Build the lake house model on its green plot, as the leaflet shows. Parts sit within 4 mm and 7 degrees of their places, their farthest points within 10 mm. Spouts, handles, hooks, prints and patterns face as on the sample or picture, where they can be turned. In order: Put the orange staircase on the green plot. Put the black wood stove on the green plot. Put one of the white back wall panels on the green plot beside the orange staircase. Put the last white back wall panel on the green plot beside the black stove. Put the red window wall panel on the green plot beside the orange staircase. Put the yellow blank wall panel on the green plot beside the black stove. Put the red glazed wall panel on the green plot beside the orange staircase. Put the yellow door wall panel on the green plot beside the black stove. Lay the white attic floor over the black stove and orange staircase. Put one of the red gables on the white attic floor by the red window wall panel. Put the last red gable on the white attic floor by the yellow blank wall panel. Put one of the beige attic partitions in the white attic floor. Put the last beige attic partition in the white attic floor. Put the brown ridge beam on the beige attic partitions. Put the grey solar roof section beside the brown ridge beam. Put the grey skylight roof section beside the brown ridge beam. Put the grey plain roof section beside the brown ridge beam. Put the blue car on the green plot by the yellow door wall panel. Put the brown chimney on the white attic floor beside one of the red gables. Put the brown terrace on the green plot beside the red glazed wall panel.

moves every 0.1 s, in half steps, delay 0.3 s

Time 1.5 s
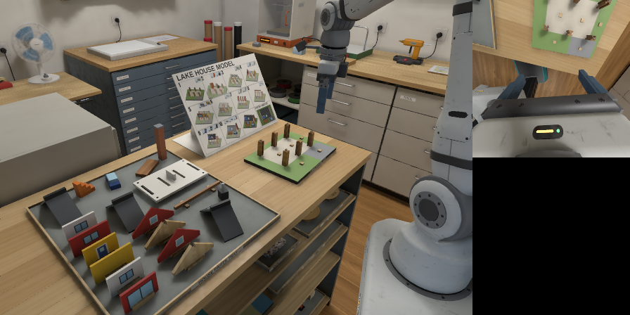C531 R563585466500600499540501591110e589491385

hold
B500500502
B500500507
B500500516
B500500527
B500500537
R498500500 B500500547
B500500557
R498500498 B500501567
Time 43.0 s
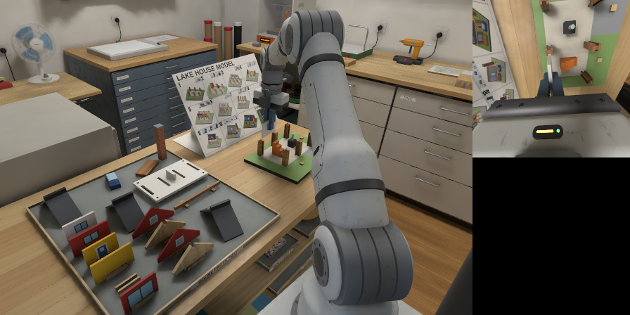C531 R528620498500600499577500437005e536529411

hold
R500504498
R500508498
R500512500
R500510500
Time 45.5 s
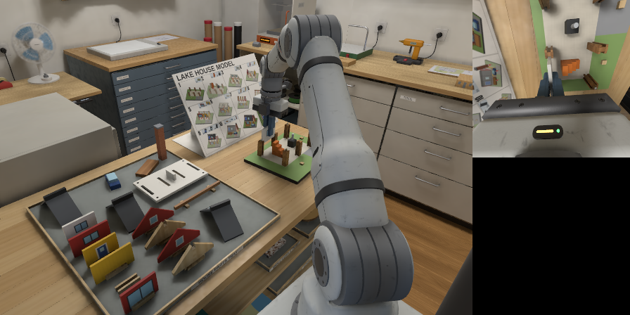C531 R528626498500600499577500436005e535531413

R502512498
R500512500
R500512500
R500512500
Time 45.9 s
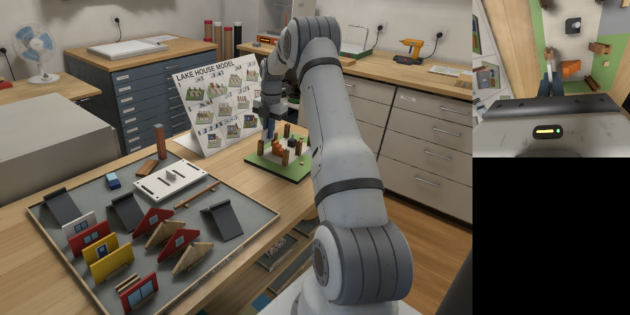C531 R528628497500600500577500436005e535532413

R500510500
R500510500
R500510500
R500512498
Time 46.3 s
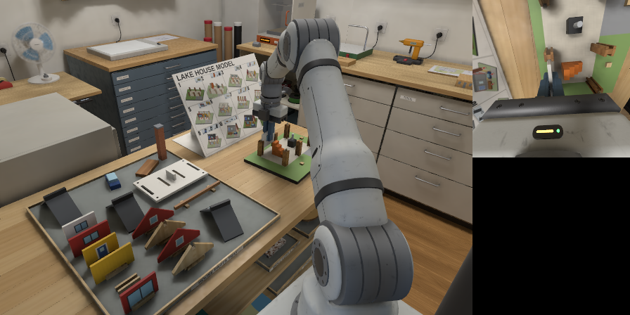C531 R528631497500600499577499436005e535533414

R500512498
R500512500
R500512500
R500512500
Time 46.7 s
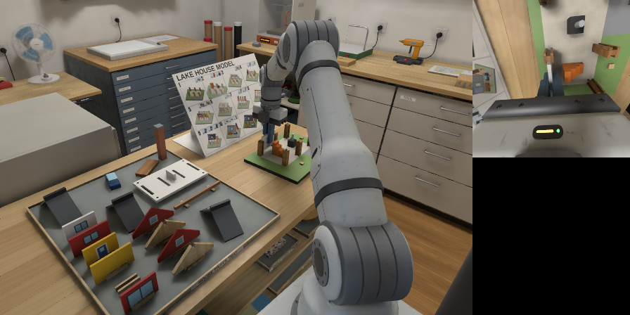C531 R528633497500600500577500436005e535534414

R500510498
R500510498
R500508500
hold
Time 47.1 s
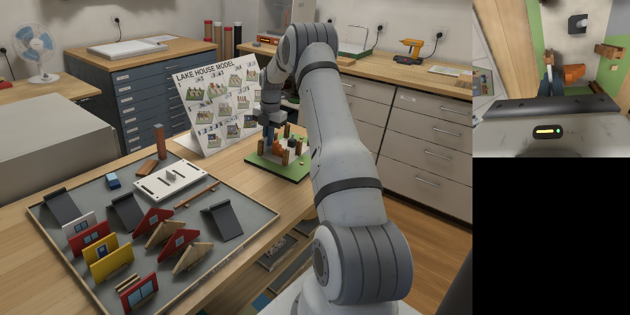C531 R528635497500600500577500436005e535535415

hold
R500500500
R500500498500502500512
hold
R500500498500500500500
hold
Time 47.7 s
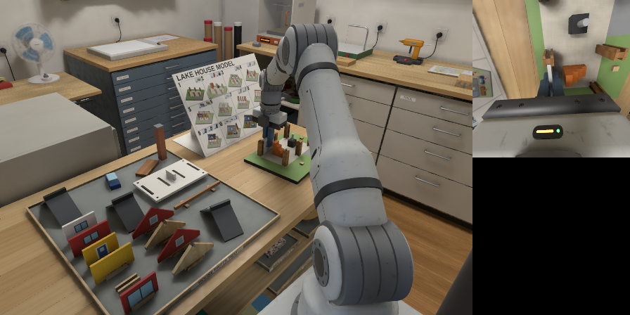C531 R528636497500600499577500436005e535535415

hold
hold
hold
hold
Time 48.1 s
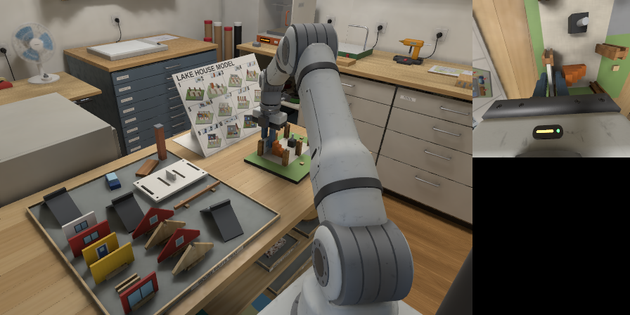C531 R528636497500600500577500436017e535535415

hold
R502496500
R502478500
R498456500
R488436491
R475430479
R450444458
